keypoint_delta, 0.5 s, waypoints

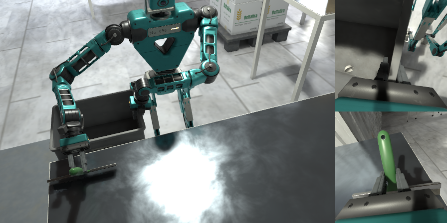R -357 791 582, 24 45 -86, -97 1 -26, 28. L -197 895 967, -26 95 18, 94 21 26, 20. Camera 1671, -4 67 74, 100 6 0

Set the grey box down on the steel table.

R518483466473566545529564555 L589430524467494492502498502
